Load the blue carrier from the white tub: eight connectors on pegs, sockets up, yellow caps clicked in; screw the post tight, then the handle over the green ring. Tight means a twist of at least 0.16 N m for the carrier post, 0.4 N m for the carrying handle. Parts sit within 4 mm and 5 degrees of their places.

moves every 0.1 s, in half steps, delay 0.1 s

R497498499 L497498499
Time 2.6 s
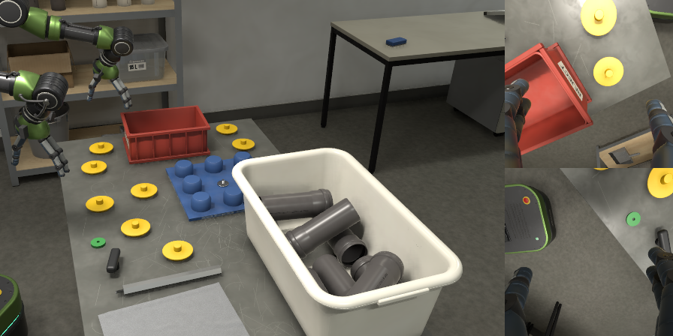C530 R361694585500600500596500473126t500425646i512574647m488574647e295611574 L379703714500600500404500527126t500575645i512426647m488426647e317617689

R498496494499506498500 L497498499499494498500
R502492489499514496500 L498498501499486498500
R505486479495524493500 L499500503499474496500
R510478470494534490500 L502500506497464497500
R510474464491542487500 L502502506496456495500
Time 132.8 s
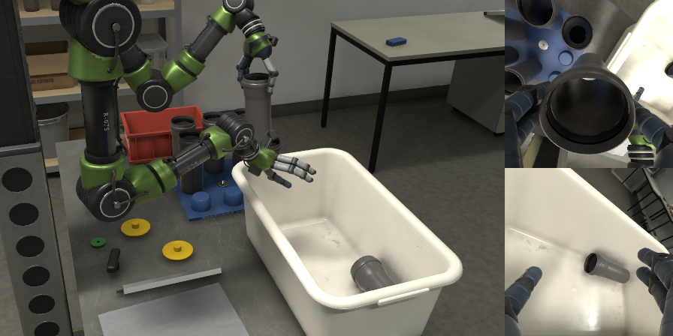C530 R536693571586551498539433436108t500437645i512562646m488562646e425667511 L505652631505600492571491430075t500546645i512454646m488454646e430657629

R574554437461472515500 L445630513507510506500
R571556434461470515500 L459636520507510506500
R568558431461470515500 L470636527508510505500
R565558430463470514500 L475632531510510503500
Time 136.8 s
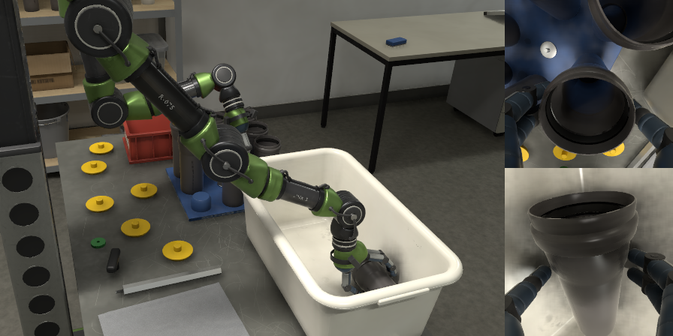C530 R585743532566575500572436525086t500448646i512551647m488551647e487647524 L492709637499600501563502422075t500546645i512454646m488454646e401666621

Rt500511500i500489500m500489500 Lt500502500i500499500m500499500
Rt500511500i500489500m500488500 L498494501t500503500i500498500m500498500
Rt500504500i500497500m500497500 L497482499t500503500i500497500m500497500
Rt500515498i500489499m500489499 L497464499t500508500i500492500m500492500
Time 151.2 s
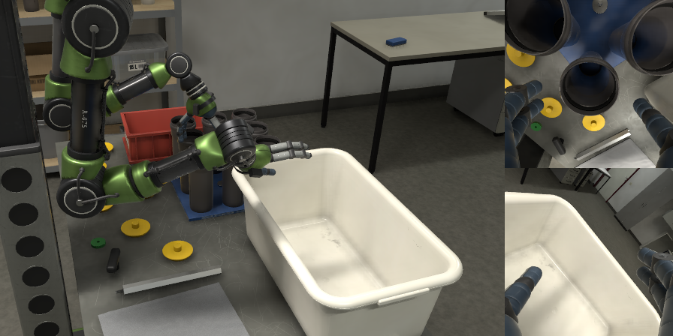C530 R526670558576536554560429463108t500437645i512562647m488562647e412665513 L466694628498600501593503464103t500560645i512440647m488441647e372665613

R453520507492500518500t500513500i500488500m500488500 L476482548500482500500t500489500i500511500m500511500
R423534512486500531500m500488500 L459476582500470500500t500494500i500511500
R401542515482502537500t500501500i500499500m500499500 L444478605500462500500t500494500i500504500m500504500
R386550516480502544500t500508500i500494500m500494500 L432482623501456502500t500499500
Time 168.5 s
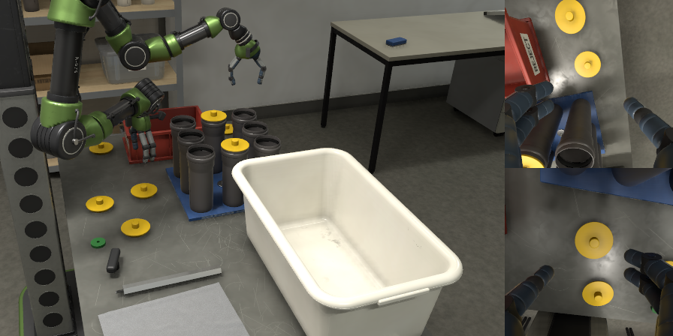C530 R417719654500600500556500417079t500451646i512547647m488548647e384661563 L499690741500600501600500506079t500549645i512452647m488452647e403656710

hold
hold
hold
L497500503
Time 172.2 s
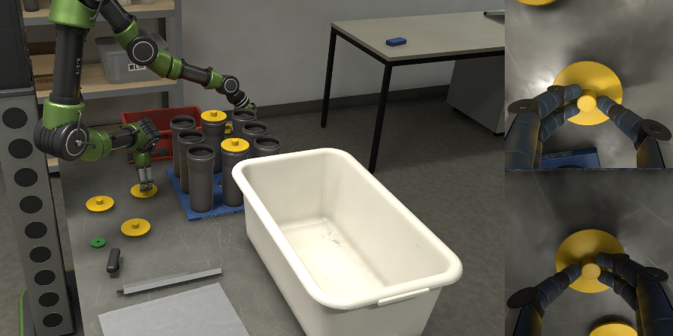C530 R417749651500600500542500409015t500484645i512515646m488516646e386662564 L499749739500600500600500508016t500517645i512484646m488483647e410652712

Rt500513496i500490497m500489497 Lt500491497i500508498m500509498
Rt500522490i500483493m500482493 Lt500486494i500512496m500513495
Rt500522489i500482492m500482492 Lt500482492i500514495m500516494
R499496498t500519491i500484494m500483494 L497494499
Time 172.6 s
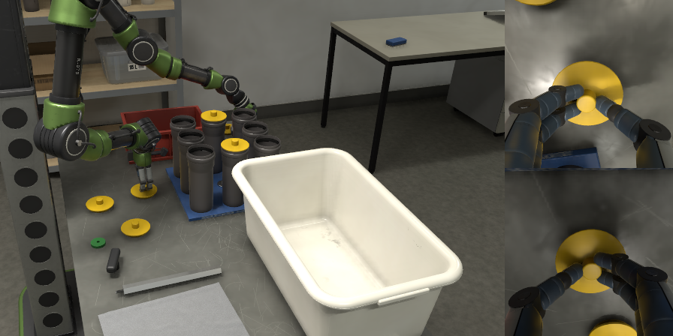C530 R417749651500600500542500409010t500487645i512514646m488515646e386662564 L499749739500600500600500508011t500514644i512486646m488485646e410652712

R499478498t500513495i500489496m500488496 L499476498i500513495
R500454500t500510496i500491497m500489496 L499452498
R500426506500502500500m500489496 L504424499499502498500
R504404516499504503500t500509496i500492497m500490496 L504402494500506500500
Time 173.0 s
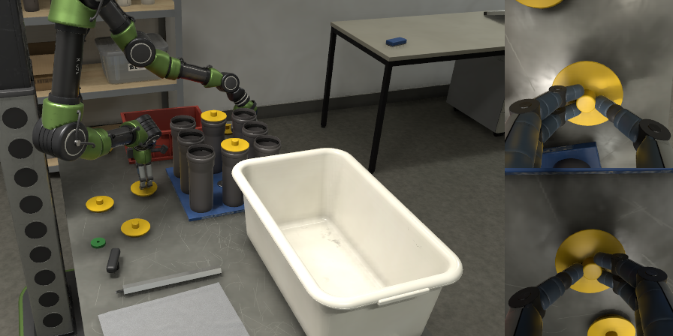C530 R417745651500600500542500409011t500486645i512514646m488515647e385662564 L499745739500600500600500508011t500514644i512486646m488485646e408653711

R509388522500506504500 L507382491500512500500
R517376528498510505500 L509370486500516500500t500481491i500515493m500516493
R523370527500512504500t500512495i500490496m500489496 L510364481500518500500t500480490i500516493m500518493
R528366523500514504500t500514494i500489495m500487495 L510364475500522500500
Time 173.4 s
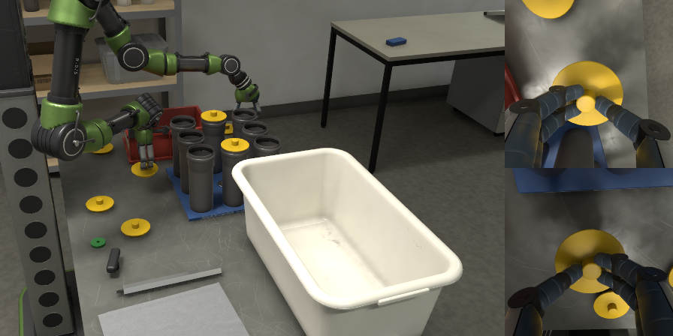C530 R420725655498600500538501407011t500486645i512514646m488515646e385662564 L501725737501600500600499500011t500514644i512486646m488486646e402657708

R532366518501514504500t500515494i500488496 L509364467500524500500
R538368511501516502500m500486495 L505366457500526500500i500517493
R552374506500518500500i500488495 L501372442500528500500
R565382501499520498500 L498382428498530501500
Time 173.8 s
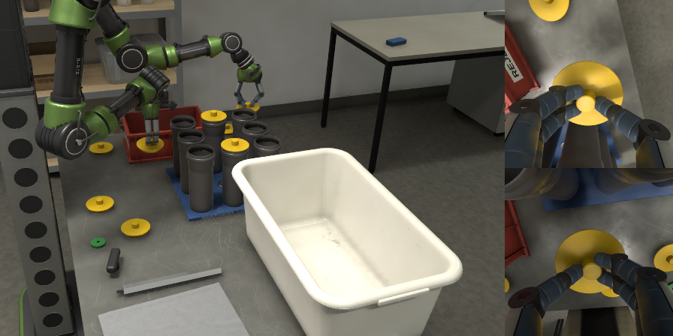C530 R425707657496600501531502405011t500486645i512514646m488515647e385663567 L502706732501600501599499489011t500514644i512486646m488486646e402657707

R587398497499522496500 L494400406498532501500
R602416491498522494500 L492422390498532501500t500481491i500516493m500517493
R615440488498522494500t500513495i500489496m500487495 L487446377498530501500
R618462484498522494500 L482468376499528503500
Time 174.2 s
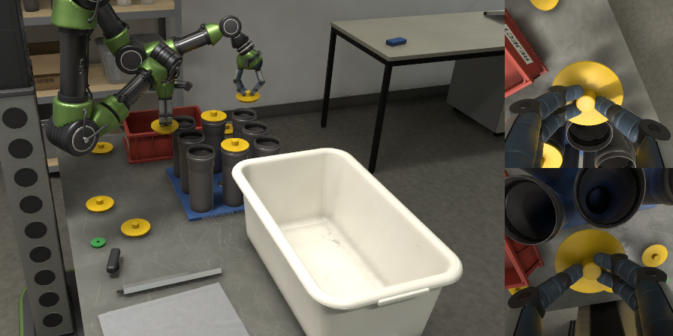C530 R438691657498600501519501402011t500486645i512513646m488515647e389665577 L501691717501600500596499472011t500514644i512486646m488486646e402657704

R606484485499520496500 L481486389499524503500
R585498487497516497500i500490496m500488495 L483498412498520501500
R553504493 L489502444
Rt500510496i500492497m500490496 L493500471
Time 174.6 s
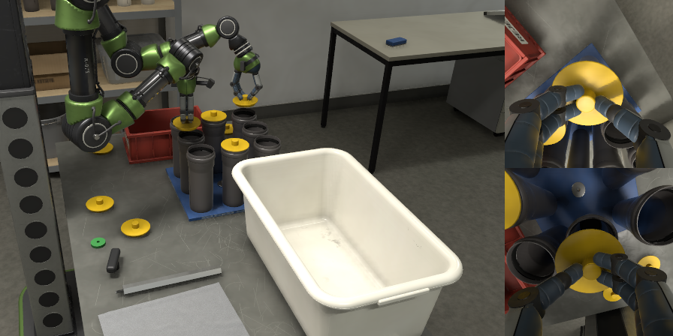C530 R456688655499600500509500400011t500486645i512513646m488515646e396667587 L499688699500600500591499459011t500514644i512486646m488486646e400659698

Rt500508497i500493498m500491497 L496500489500502500500
R499500498
hold
Ri500493497 Lt500482492
hold
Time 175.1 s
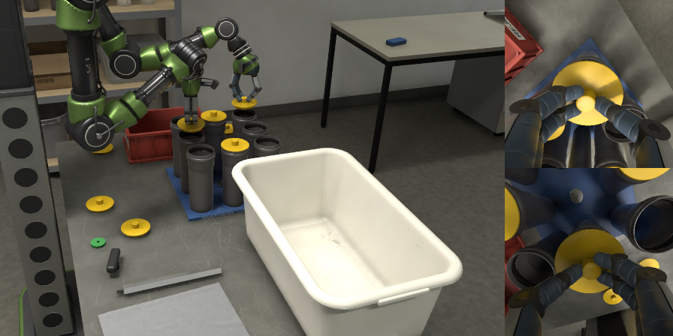C530 R457688655500600500508500400011t500486645i512514647m488515647e396667588 L499688698500600500591500458011t500514644i512486646m488486646e400659698

R498502501 L500500500
R498518501497500499500 L499512498500502504500
R498538501494500500500 L500526496501502508500
R498548501 L500538496501502508500
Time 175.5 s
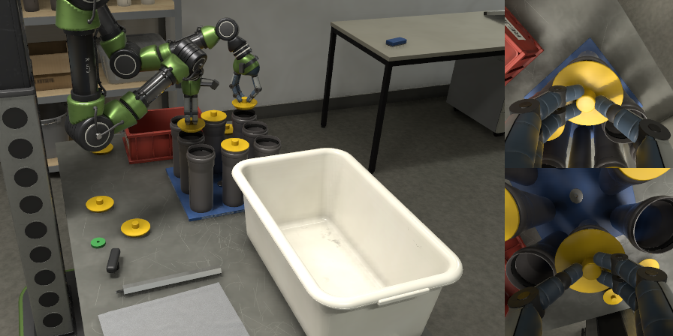C530 R457689655500600499508499400011t500486645i512514646m488515647e396667588 L499689698500600500591500458011t500514644i512486646m488486646e400659698

R498548501 L500540496
R498542501 L499536498501500504500
R497534499 L499530498
R497522499 L497526499
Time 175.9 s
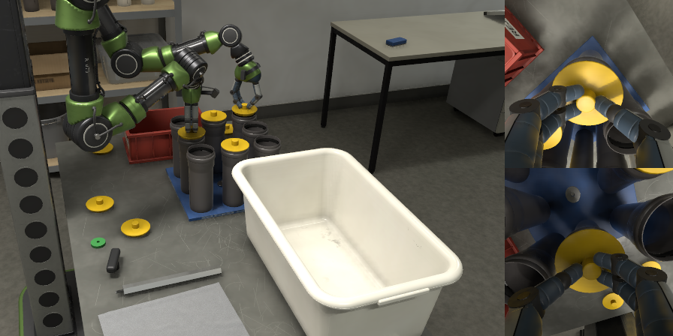C530 R457697655500600497508497400011t500486645i512514646m488515647e395667587 L499695697496600500590504457011t500514644i512486646m488486646e401658698

R497516499t500510496i500492497m500490496 L498524501
Rt500512495i500490496m500488495 L500518500
Rt500515494i500487495m500485494
Rt500518493i500485494m500483493
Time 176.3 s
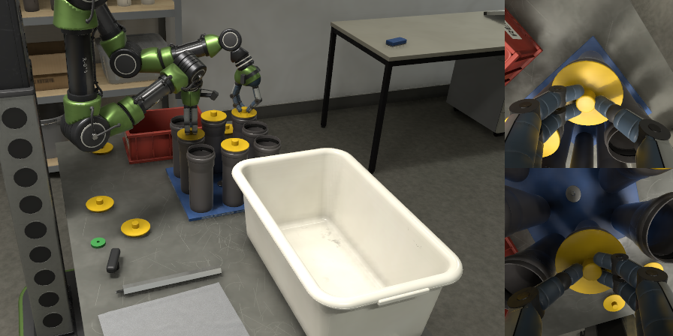C530 R457698655500600497508497400011t500486644i512514646m488515646e395667586 L499698698496600501590504457010t500513644i512486646m488486646e401658698

Rt500520490i500483493 Li500518492m500518492
Rt500521490m500482493
hold
R501510497 L497510499
R501502497 L497502499
R501498497 L497496499
R499494498i500483493 L497492499
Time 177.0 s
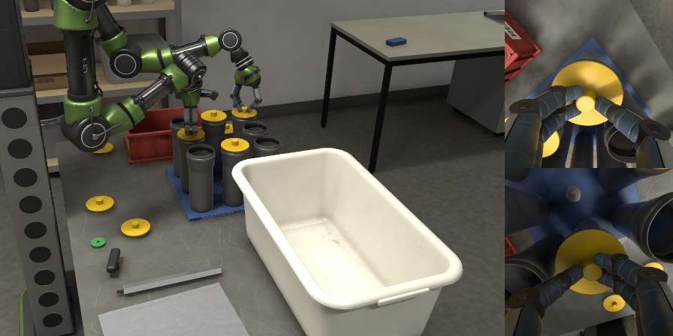C530 R457698655500600497508497400010t500487644i512513646m488515646e395667587 L499698698496600501590504457010t500513644i512486645m488486646e401658698

R499494498
R497494499 L497492499
Rt500516493i500487495m500486495
Rt500514495i500488496m500487496
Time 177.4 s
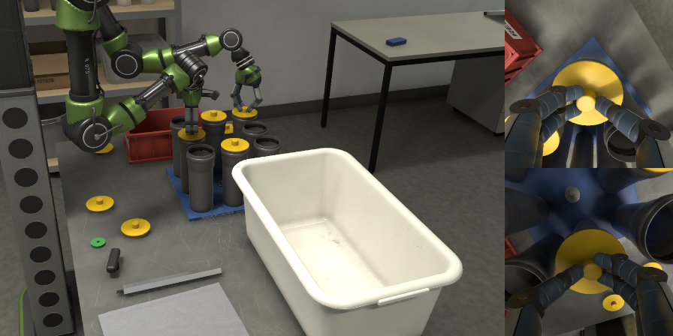C530 R457697655500600497508497400010t500487644i512513646m488515646e395667587 L499697697495600501590504457010t500514644i512486645m488486646e401659698

hold
Rt500514494
Rt500511496i500491497m500490497 Lt500487495i500513495m500513495
R498502501t500504499i500497499m500497499 L498502501t500495498i500505498m500505498
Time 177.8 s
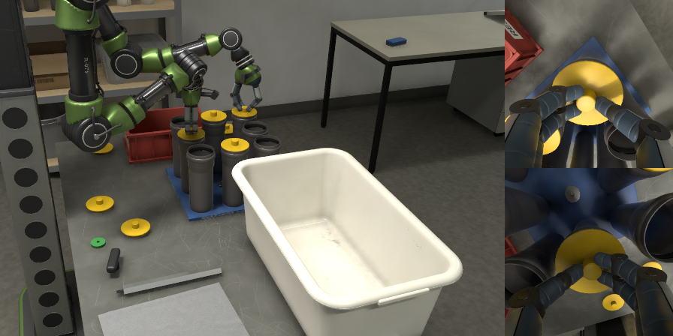C530 R457697655500600497508497400011t500486645i512514646m488515647e395667587 L499697697495600501590504457010t500514644i512486645m488486646e401658698

R497504499t500499500i500501500m500501500 L497504499t500501500i500499500m500499500
Rt500498500i500502500m500502500 Lt500502500i500498500m500498500
R497500499t500497499i500503499m500503499 L497500499t500503500i500497500m500497500
Rt500496500i500504500m500504500 L497496499t500504500i500496500m500496500
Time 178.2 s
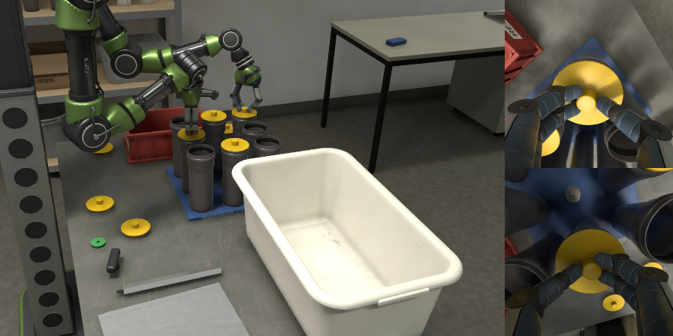C530 R457697655500600497508497400015t500484645i512515647m488517647e395667586 L499697697495600501590504457015t500516645i512484646m488484646e401658698

R498494501t500486500i500514500m500513500 Lt500514500i500486500m500486500
R498472501t500479501i500521500m500520500 Lt500521501i500479501m500479500
R497446499499498498500t500474501i500526500m500525500 Lt500527501i500474501m500474500
R488422492498488494500t500478500i500522500m500521500 L498498501t500521501i500479501m500479500
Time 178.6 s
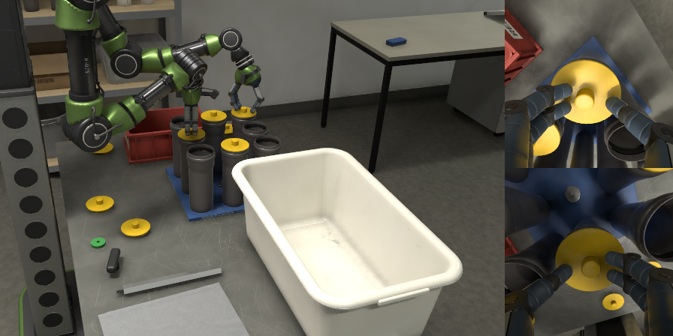C530 R457696655500600497508497400045t500469645i512530647m488531647e395667587 L499697697495600501590504457045t500532645i512470647m488469647e401658698

R479414484495476491500 Lt500513500i500487500
R470432477494464490500
R464458473493458488500
R463486471492454486500
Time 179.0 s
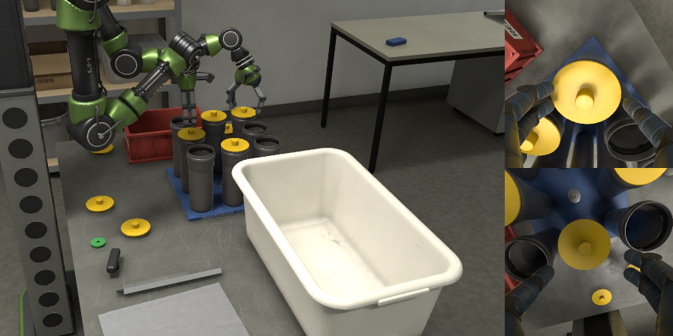C530 R454684652505600495521494402079t500451645i512547647m488548647e397667588 L499697698495600501590504457078t500548646i512453647m488453647e401658698

R463504469492452486500
R463514469492450486500
R463520469492450486500 L497494499
R463522469492450486500 L497474499
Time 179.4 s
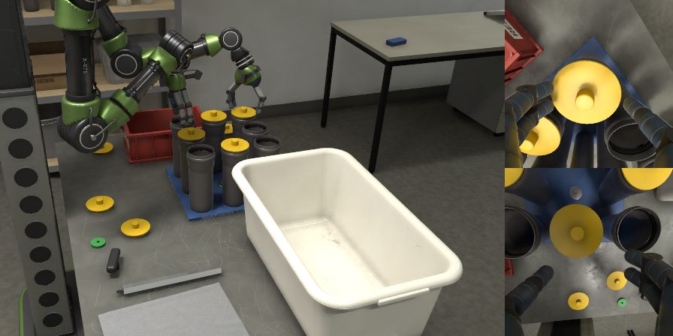C530 R448684647516598494548487413080t500451645i512548647m488548647e391666583 L499697697495600501590504457079t500549646i512453647m488452647e401658698

R464524469494450485500 L493452505
R464526469494450485500 L469438525497496499500i500499500
R464526469492452486500 L442442550497490499500
R464526469493452488500 L414464572496484500500
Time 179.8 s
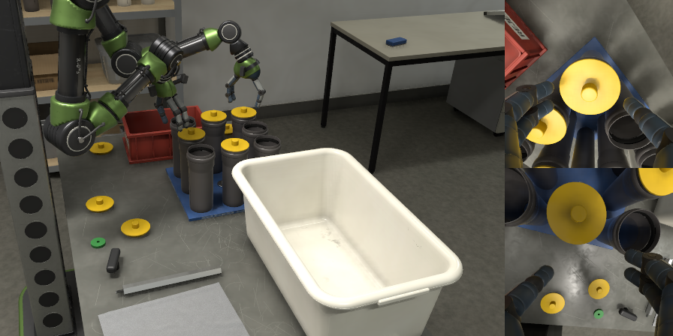C530 R444688643525597496566480428080t500451645i512548647m488548647e386665577 L497690699496600500591504458079t500549646i512453647m488452647e401658698

R463526469493452488500 L397488584494480500500
R464526469493450488500 L389510590494480500500
R464526469493450488500 L386524589494480500500
R466526468493450488500 L387534584494478500500
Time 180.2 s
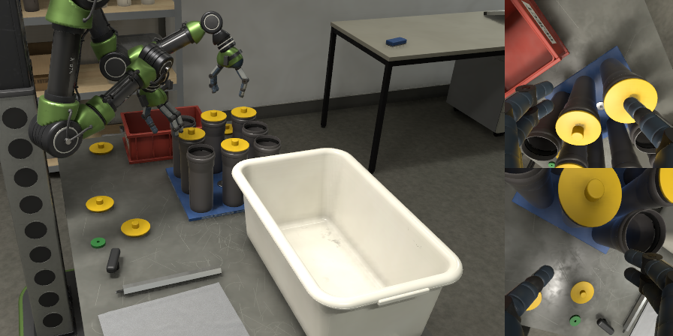C530 R438692637533594501583471452080t500451645i512548647m488548647e379662567 L479689714497600496595502469080t500549646i512452647m488452647e386664701

R467524465493450488500 L386540582494478500500
R467524465494450490500 L385544581496478501500
R470522467492450490500 L385546579496478501500
R470522467492450490500 L383548575496478501500
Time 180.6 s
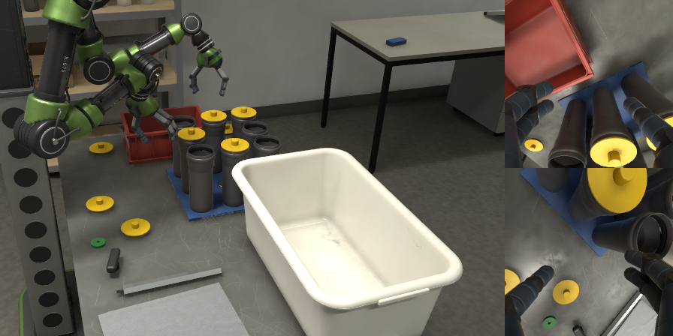C530 R433696632538592507591465477080t500451645i512548647m488548647e374658560 L461696727498600492598501480080t500549646i512452647m488452647e371666699

R471522468492450490500 L382548573496476500500
R471520468492450490500 L381548569497476499500
R473518470493452492500 L388546565498476501500
R482512477493466494500 L417532545
